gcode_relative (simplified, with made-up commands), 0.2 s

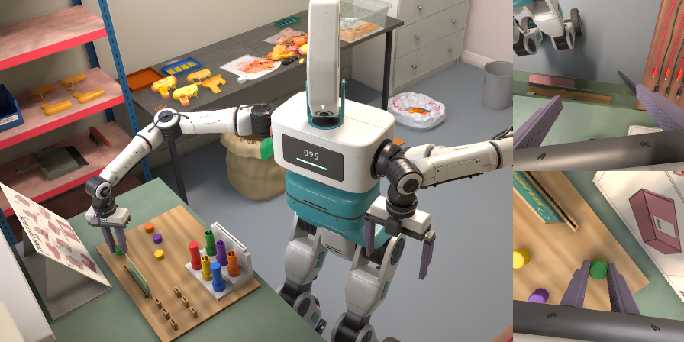R 511 -533 39, 0 0 -100, 43 -90 0, 30. L 289 332 285, 0 0 -100, 0 100 0, 128. Base. Camera 1161 691 1259, -60 -53 -60, -61 79 -9

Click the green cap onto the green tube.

T1 G91 G1 X-14.5 Y25.6 Z28.2 A-0.1 B-0.1 C-2.3 S19.6
